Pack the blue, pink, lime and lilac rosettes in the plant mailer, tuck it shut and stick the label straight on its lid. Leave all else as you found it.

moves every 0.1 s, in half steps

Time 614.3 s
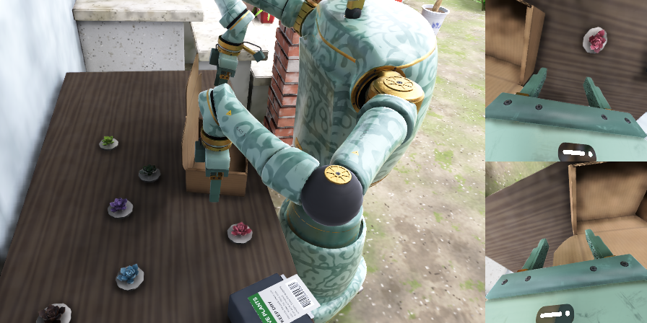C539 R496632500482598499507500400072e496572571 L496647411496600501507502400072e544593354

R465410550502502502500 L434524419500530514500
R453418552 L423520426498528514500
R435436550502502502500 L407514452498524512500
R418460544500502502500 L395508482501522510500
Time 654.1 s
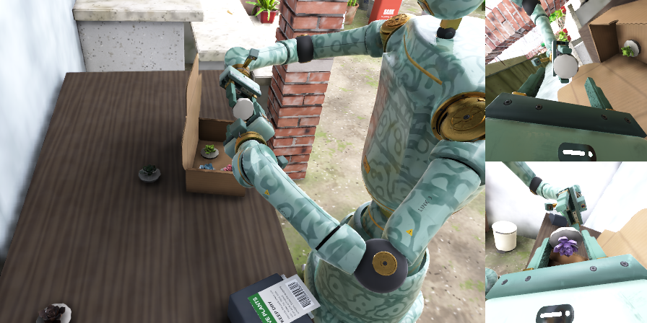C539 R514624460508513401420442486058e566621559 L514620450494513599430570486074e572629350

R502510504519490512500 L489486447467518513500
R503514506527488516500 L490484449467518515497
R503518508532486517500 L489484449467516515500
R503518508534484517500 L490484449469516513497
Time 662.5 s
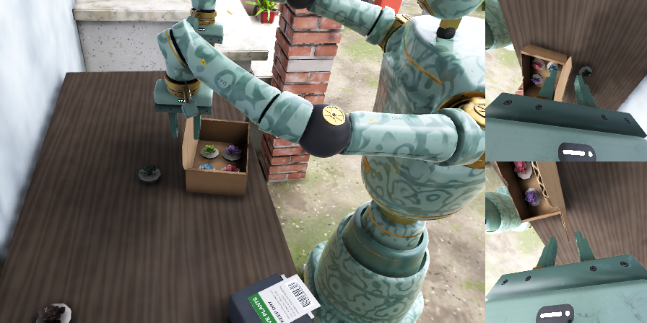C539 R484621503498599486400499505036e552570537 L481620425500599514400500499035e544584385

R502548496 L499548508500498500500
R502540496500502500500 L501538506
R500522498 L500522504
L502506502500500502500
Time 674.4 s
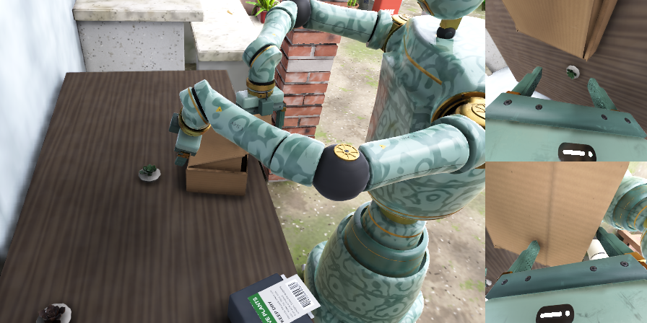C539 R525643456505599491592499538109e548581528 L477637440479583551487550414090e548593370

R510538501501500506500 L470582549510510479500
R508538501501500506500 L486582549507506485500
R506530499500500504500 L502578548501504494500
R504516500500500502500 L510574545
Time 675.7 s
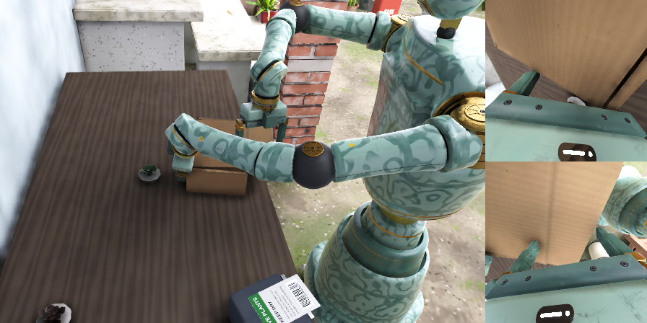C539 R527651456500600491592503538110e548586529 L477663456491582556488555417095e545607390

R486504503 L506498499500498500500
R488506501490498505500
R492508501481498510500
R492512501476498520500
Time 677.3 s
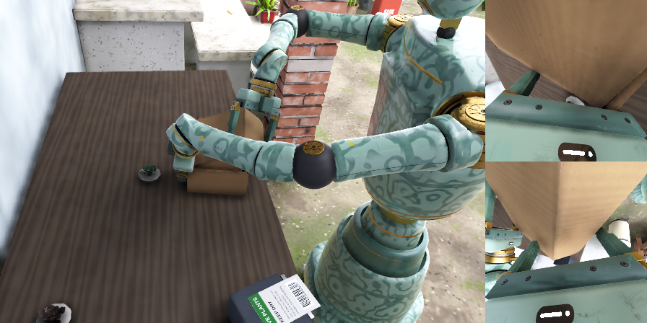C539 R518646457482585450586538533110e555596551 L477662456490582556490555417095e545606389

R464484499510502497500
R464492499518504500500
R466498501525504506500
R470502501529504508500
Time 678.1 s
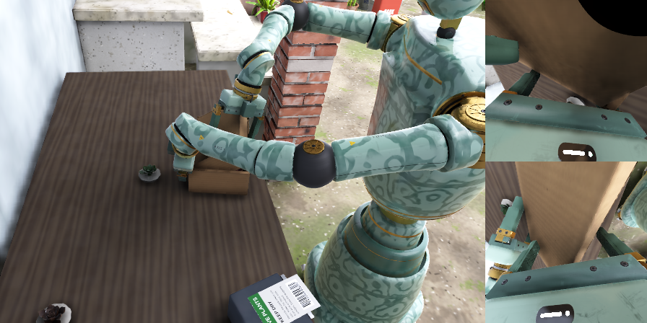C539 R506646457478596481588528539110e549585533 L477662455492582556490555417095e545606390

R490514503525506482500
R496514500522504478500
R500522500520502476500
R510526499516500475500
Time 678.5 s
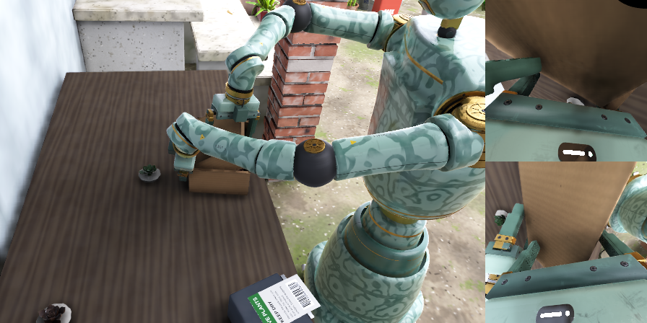C539 R505648458489599496592511538110e547583521 L478662456491582556490555417095e545606390

R516520499510498477500
R514516499507498483500
hold
hold
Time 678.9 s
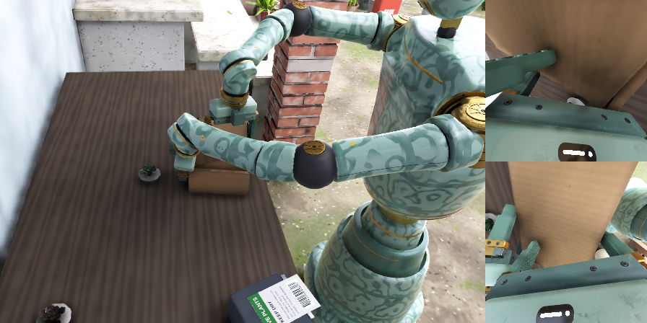C539 R506649458497600498593503538110e547583517 L478662456490582556489555417095e545606389

hold
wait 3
L498500496
hold
L498500498
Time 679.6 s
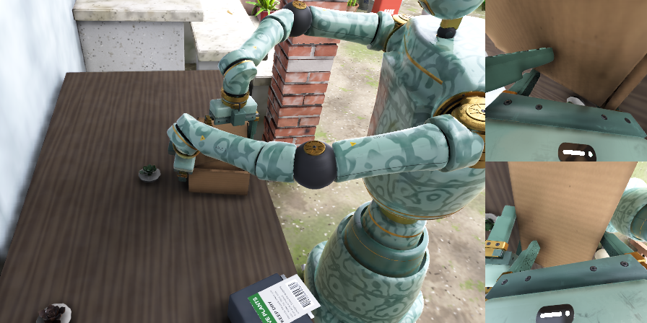C539 R506649458497600499593503538110e547583517 L477662455490582556489555417095e545606389

hold
hold
R518492500503496492500 L490486497
R530474501503494494500 L481470494
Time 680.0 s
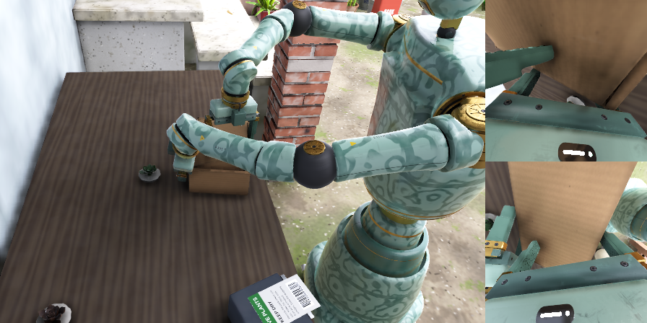C539 R507649458498600499592503538110e547583518 L476662455490582556489555417095e545606390

R544464502504494498500 L485448489
R552468501502496502500 L497436484
R548496500500498504500 L503440484
R536526499500500504500 L503456486500500500481
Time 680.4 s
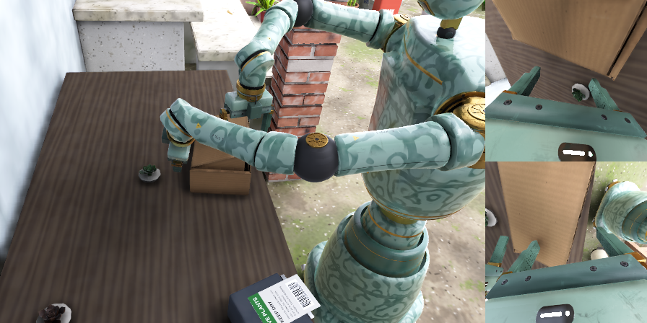C539 R516644458496600500591504541110e548578523 L475650452490582556489555417095e544600388

R524544500500500502500 L504474482494504503500
R514546499 L510486473489508507500
R510542499 L516492458483512512500
R506534499502500500500 L520492448479516514500
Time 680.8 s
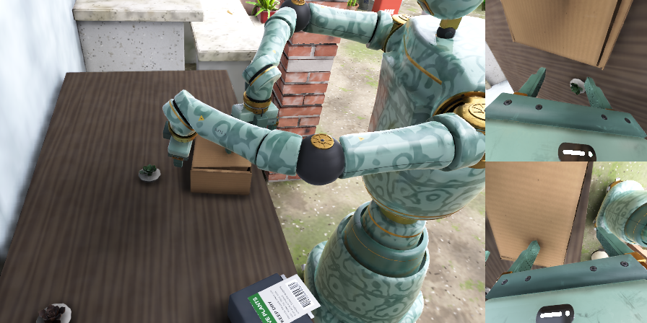C539 R519653458495600500591505541110e547583524 L476647447489586550482548414076e545597381

R504520500 L521490444477516514500e512474449
L522488448479516514500e510472453
L516490458483514512500
L511494469487510507500
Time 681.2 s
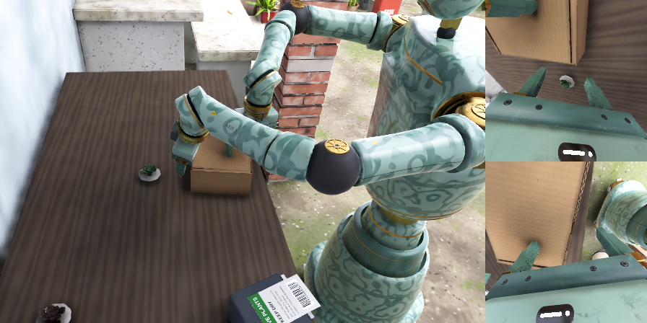C539 R519655458494600500591506540110e547584524 L480645436485591539468533411076e547592371

L507498483
hold
L500498500500500500500
L500498500
R502500500
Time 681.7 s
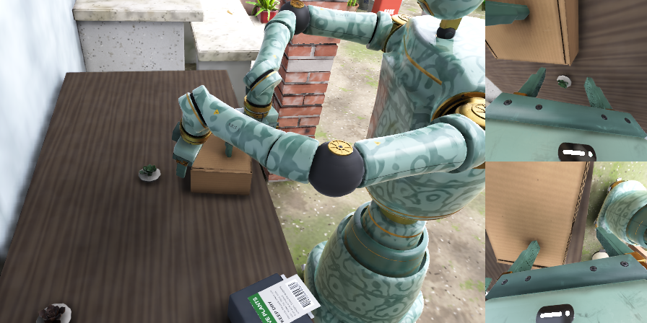C539 R519655458494600500591506540110e547584524 L481644434484592536466530411076e548592370

R504478500
R510452499
R538444499
R566458498
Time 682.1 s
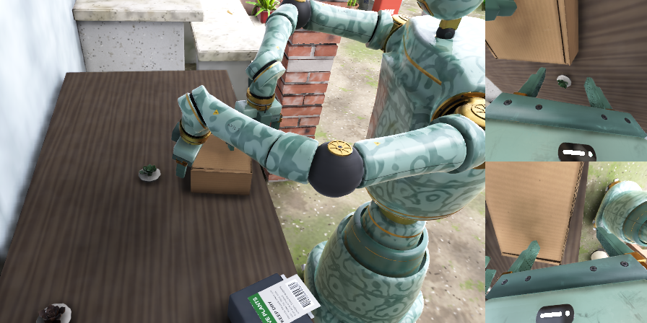C539 R523648457495600500591505541110e548580525 L481644434484592536466530411076e548592370

R572480500
R558496499
R534504499
L502500500
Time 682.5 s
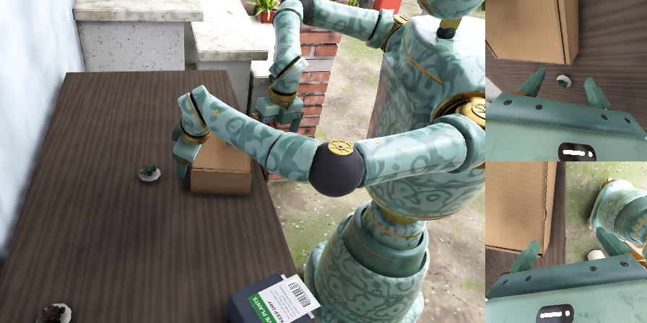C539 R534646457495600500591505541110e548578527 L481644434484592536466530411076e548592370

hold
hold
B499499501
B494495508
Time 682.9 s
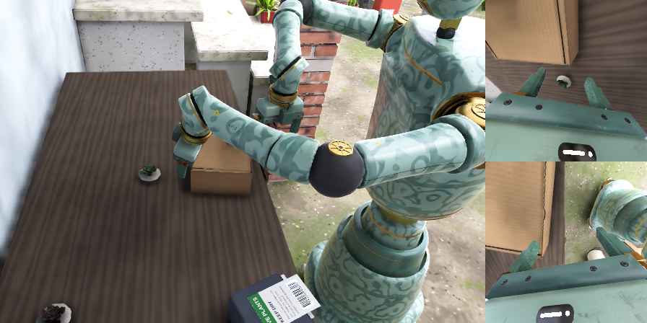C539 R535646457495600500591504541110e548578527 L481645434484592536467530411076e548592370

B486486522
B476477536
B469469548
B466466552
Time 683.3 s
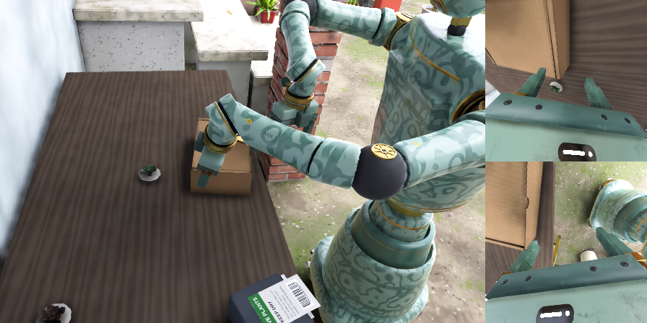C539 R546646455495600500586504551110e551578526 L496644426480592534477530407076e565592369

B467466552
B471471545
R500500500 B478478533
B488488518
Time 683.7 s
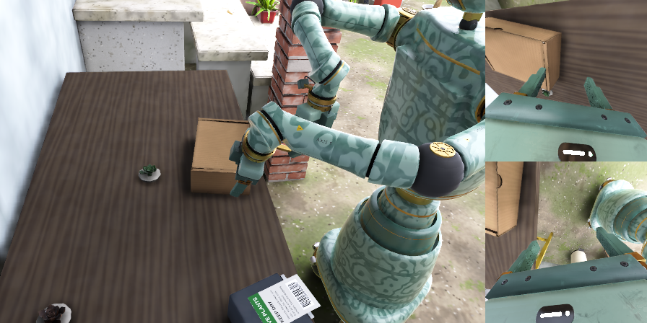C539 R559645455495600499580505560110e555578525 L512644420476592532488530405076e590592372

hold
hold
hold
hold
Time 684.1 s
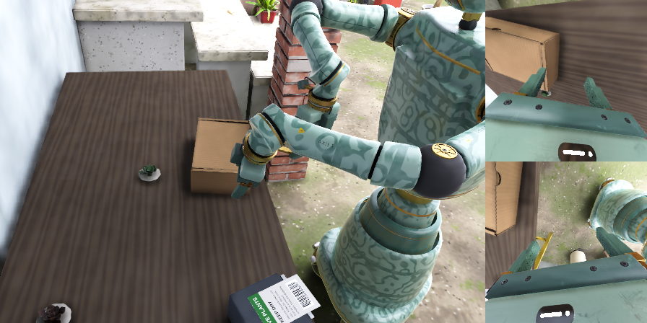C539 R558646454495600499579504561110e555578525 L512645419476592532488530405076e591592372

hold
hold
hold
hold
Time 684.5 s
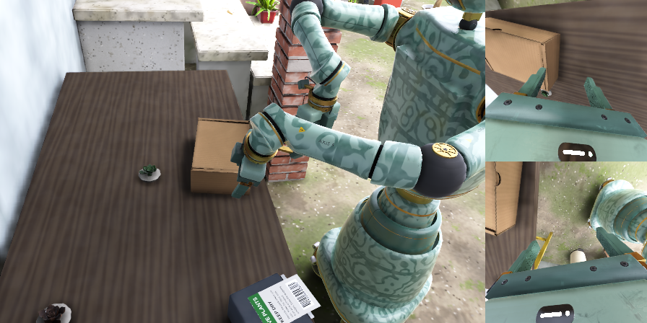C539 R558646454495600499579504561110e555578525 L512645420476592532488530405076e591592372

L504498499
L510498487493504503500
L518498472485510506500
L528496460478514509500
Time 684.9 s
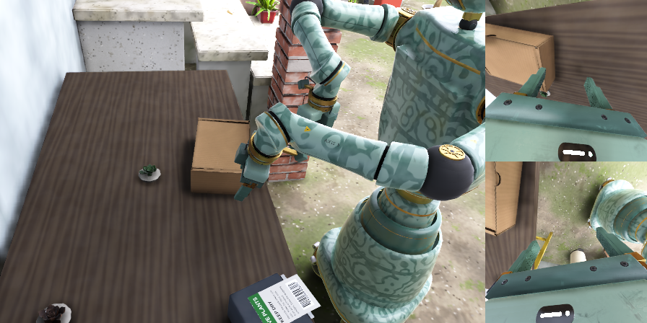C539 R558646454495600499579504561110e555578525 L514644416475593527483523404076e593591370

L536494449472518510500
L541494443470518510500
L541494443470520510500
L541496443470520510500
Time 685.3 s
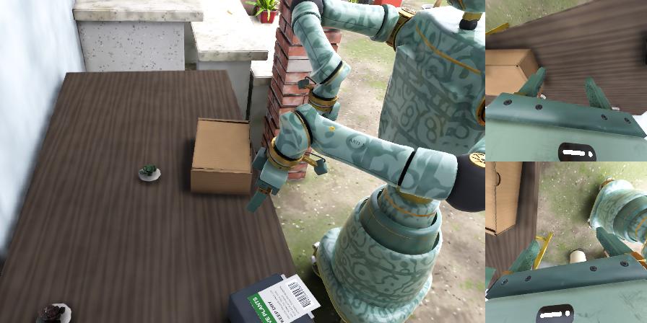C539 R558646454495600499579504561110e555578526 L522644404470595511469501405076e600588362

L539494443468520509500
L539492443468518511500
L539494443470518512500
L539494443470520510500
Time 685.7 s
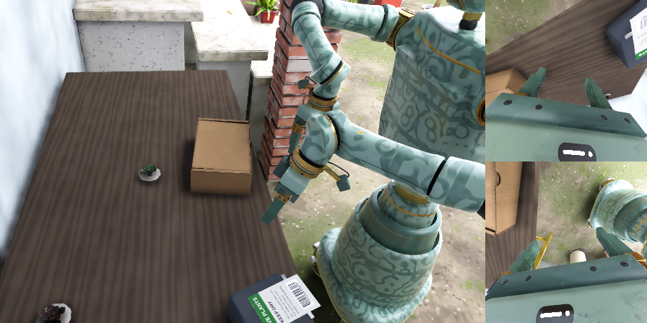C539 R558646454495600499579504561110e555578526 L530643392462592494457477413076e609587354

L537492443468520509500
L538492445468518509500
L538492445470518510500
L539492443470518510500e555498472
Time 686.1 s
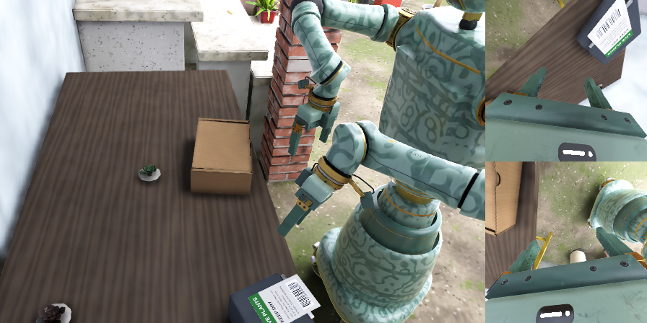C539 R558646454495600499579504561110e555578526 L538641380453586480448455427076e619587347

L539492443470520510500
L538490445470520512500
L538492447468518511500
L538492447468518509500
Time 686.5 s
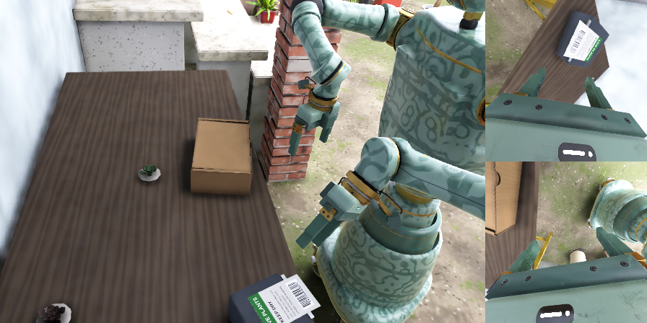C539 R558646454495600499579504561110e556578526 L546640369443576470444436447076e633588341

L536492445470518510500
L531496444472518510500
L522502447474516510500
L500514460483510506500
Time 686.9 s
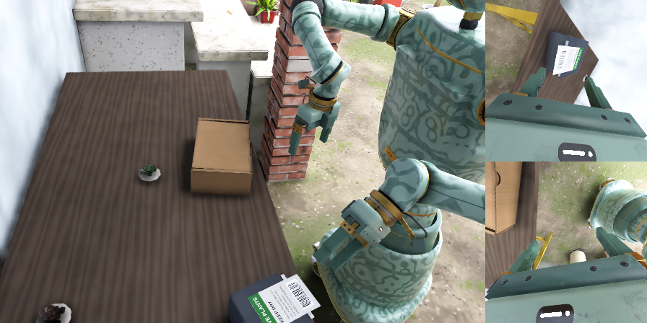C539 R558646454495600499579504561110e556578526 L551640358433565464444424467076e647591338

L481524475492504501500
L479518489
hold
hold
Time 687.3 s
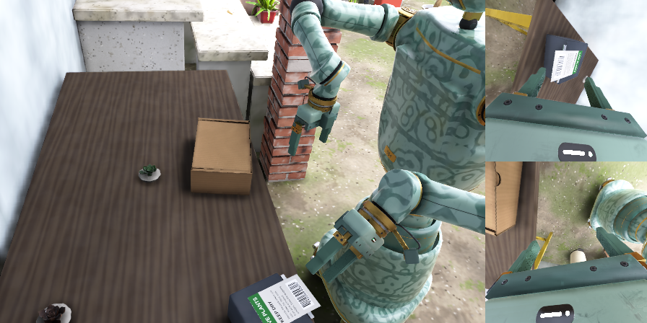C539 R558646454495600499579504561110e556578525 L548643355433565463443424469076e646592339

hold
hold
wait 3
L502498502
hold
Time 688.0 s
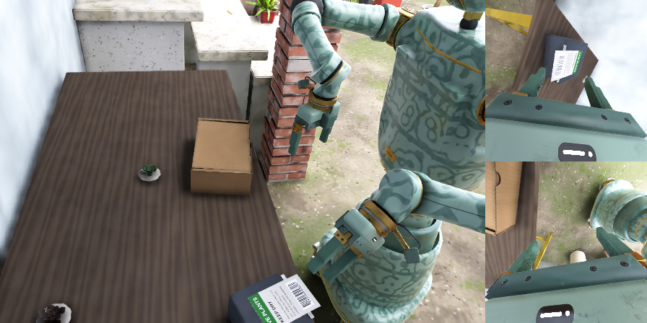C539 R558646454495600499579504561110e556578525 L548643355433565463443424469076e646592339

hold
hold
L487514494
L470528485
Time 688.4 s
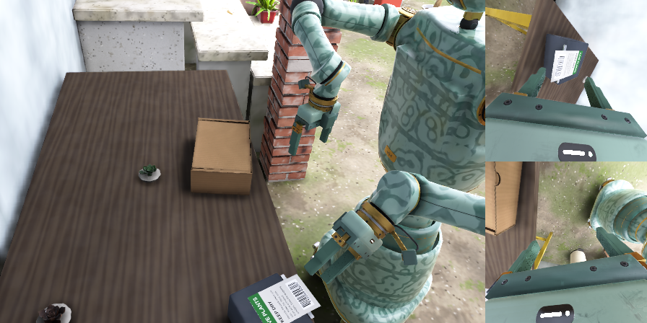C539 R558646454495600499579504561110e556578525 L546644355433565463443424469076e645592339

L464534483500498500500
L468530485
L481516491
hold
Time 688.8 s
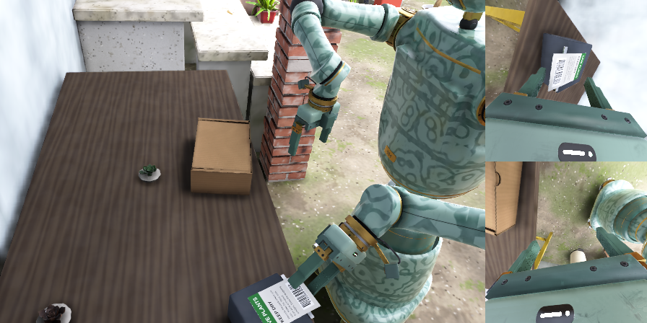C539 R558646454495600499579504561110e556578525 L540650352434565462444424469076e639594340

hold
L502498502500500502460
L500500502500500502460
L500500500500500500460
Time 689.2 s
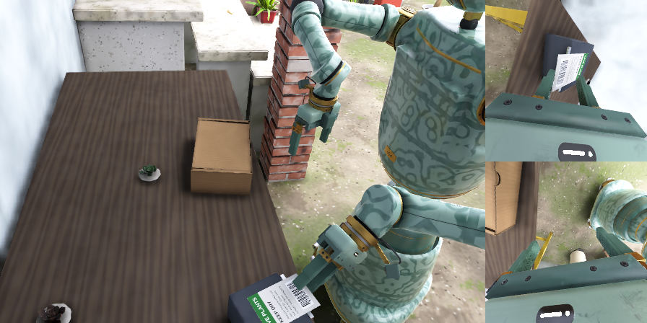C539 R559645454495600499579505561110e556578525 L541650353433565463444424468034e639594340

L497494495500500502460
L495500495500500500467
hold
hold
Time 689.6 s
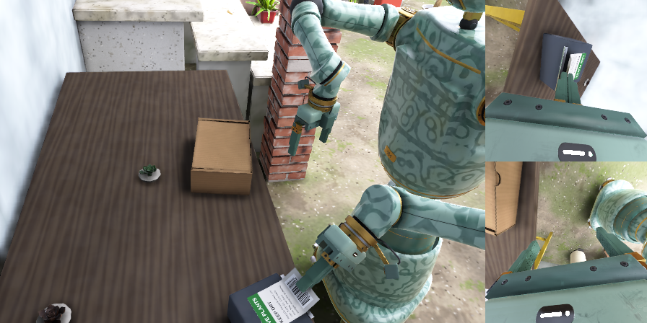C539 R558646454495600499579504561110e556578525 L540650352433564463444424468000e639594340

hold
hold
R478496515500492502460 L500480500
R455494532497484506460 L500458500
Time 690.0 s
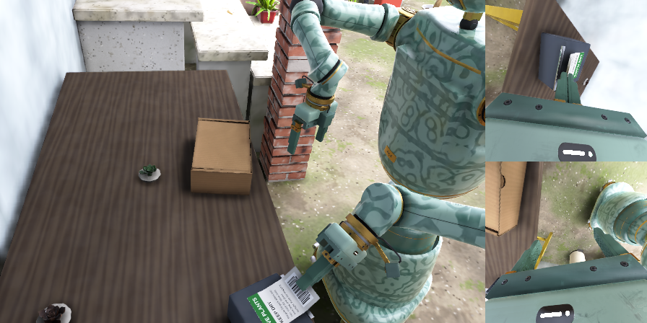C539 R555645456494600499577505564085e555578527 L540647352433564463444423468000e639594340

R430492546497476508460 L506440503e513476496
R417490556497470510460 L511430506
R406488559496466512460 L519426511
R406488561496466512469 L526426514
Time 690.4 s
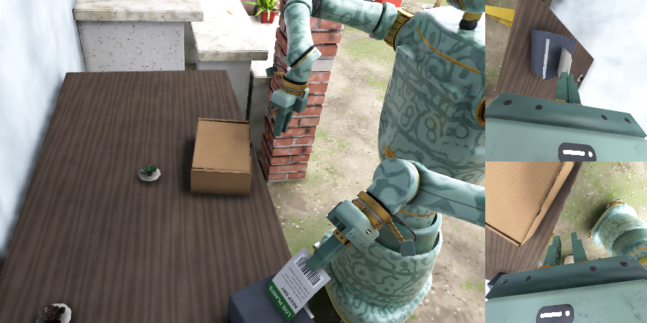C539 R538643468488599494561512579005e555576539 L543633353433564463444423469000e643589339

R406488561497466510500 L528436516
R406486561497466510500 L524452518
R406488561496466512500 L504474531500502500500
R408490561496468512500 L482490552500506500500
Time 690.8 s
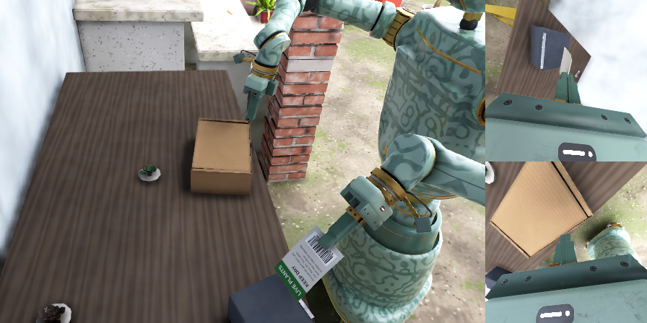C539 R518641480484598488539518590000e557576551 L546624359433564463444423469000e645587339

R408490559496468512500 L466500578500510498500
R413490556497468510500 L458502595500514498500e422482521
R428490546497474510500 L455502602500514498500
R448492535497482508500 L456500605502514498500
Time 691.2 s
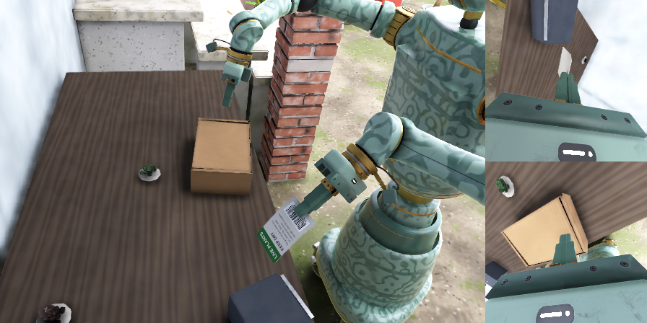C539 R501639491481596481519522596000e558578556 L537625378431565470440424475000e629584343

R475496519497490504500 L456500605502516498500
R491498505500496502500 L454500604500516498500
R500498500 L456502605500514498500
L456500605502514500500e423488555
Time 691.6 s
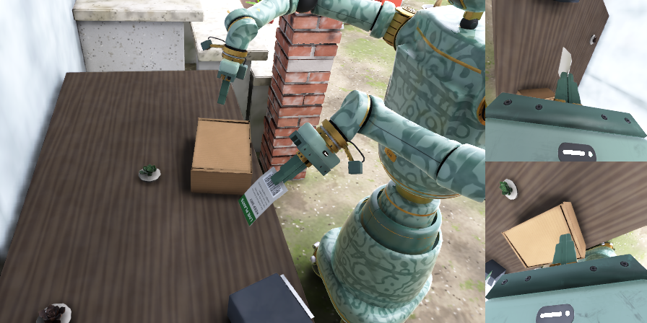C539 R499639493481596480515523596000e558579556 L528626400429567477436426481000e612583352

L456498605502516500500
L456498605500516498500
L456498605500516498500
L458502605500514498500
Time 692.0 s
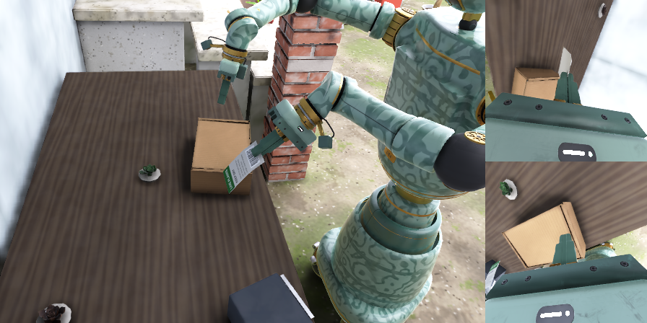C539 R499639493480596480516523596000e558579557 L519626422428568485433426488000e597581366

L458502603502514498500
L456500603502516498500
L456500603500516500500
L456500605500516500500
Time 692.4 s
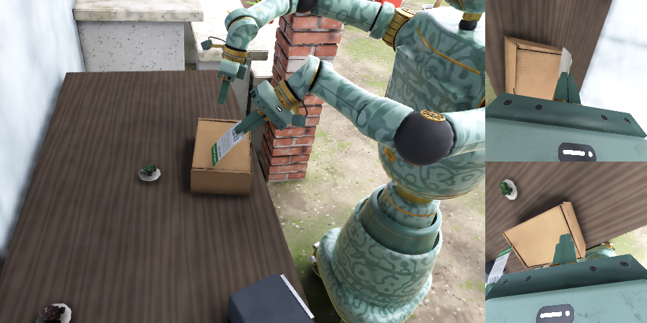C539 R499639492480596480516523596000e558579557 L510626444428569493431427495000e586583382

L456500603502514500500e467504584
L460500595502514498500
L468500578500512500500
L477502557500510500500
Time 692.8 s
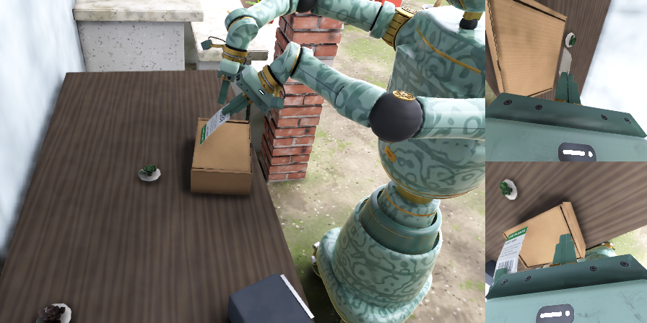C539 R499639493480596480516523596000e558579557 L502626463428570500430428500000e580584399

L488516529
L497532508
L510542499
L518542499
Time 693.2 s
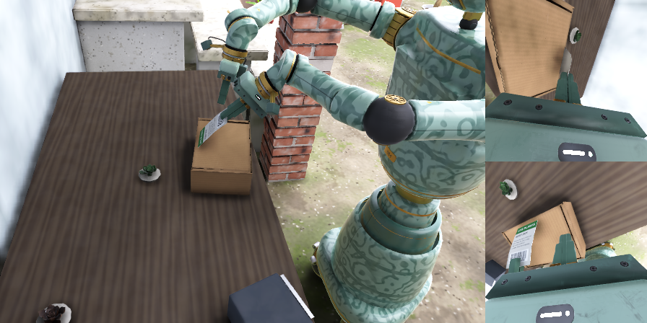C539 R499639492481596480516523596000e558579557 L502633465428570501430428501000e579588403

L525540498
L529538498
L529538498
L526540500
